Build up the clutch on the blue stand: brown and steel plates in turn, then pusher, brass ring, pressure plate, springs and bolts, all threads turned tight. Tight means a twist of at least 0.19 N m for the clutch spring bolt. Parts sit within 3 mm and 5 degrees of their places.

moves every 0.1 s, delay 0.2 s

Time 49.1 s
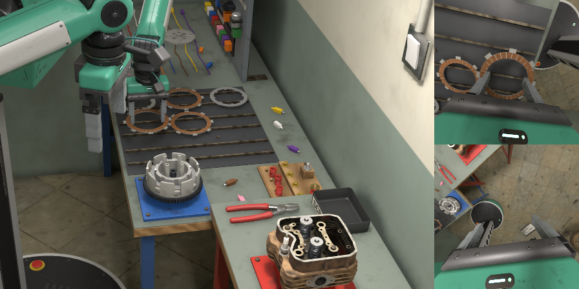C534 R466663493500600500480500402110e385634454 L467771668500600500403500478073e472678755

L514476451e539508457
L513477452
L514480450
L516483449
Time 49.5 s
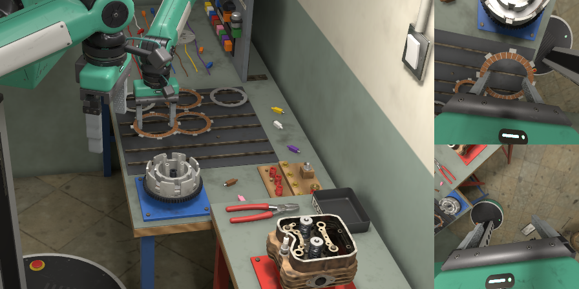C534 R466663493500600500480500402110e385634454 L475761647500600500403501478073e489683738

L516489448
L515494448
L514497451e518504451
L513498457499500500500
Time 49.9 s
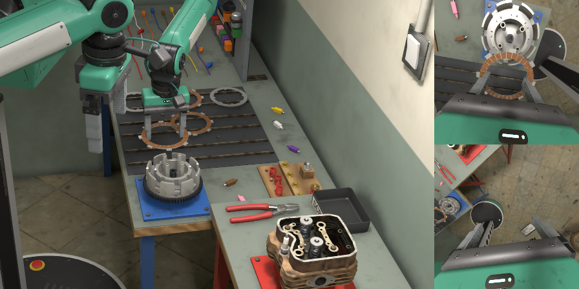C534 R466663493500600500480500402110e385634454 L482755625500600501403500478073e502687717

L509501470
L505504485
L501505496
L500503501
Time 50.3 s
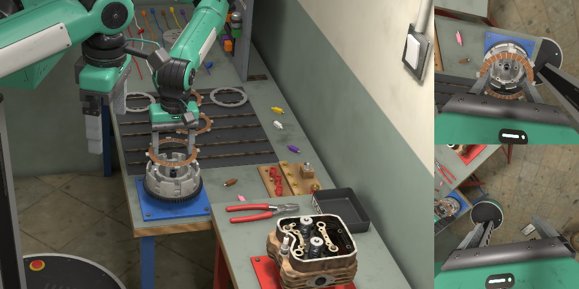C534 R466663493500600500480500402110e385634454 L488755609500600500403500477073e508688699

L499502502
hold
hold
hold
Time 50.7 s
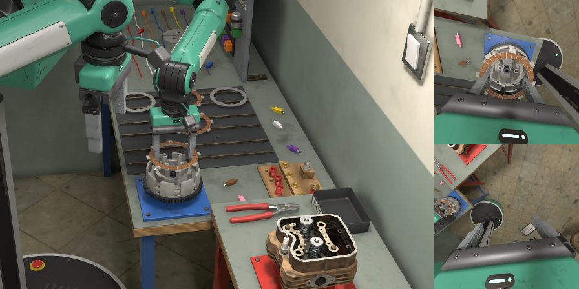C534 R466663493500600500480500402110e385634454 L488757608500600500403500478073e508689698

L500499501
hold
hold
L500499502
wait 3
